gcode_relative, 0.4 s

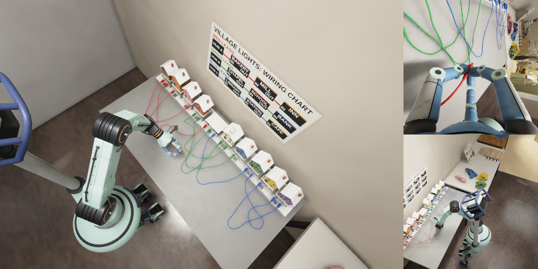R 426 11 110, 21 -79 -57, -70 -53 47, 5, tips 0 -14 145, 4 3 141, -10 7 145. Base. Camera 262 -276 1247, 27 23 -93, 74 -67 5

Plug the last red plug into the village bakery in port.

G91 G1 X32.4 Y48.5 Z50.3 A-3.4 B3.9 C14.7 S0.0
M100 (middle) -0.1 -1.0 -0.9
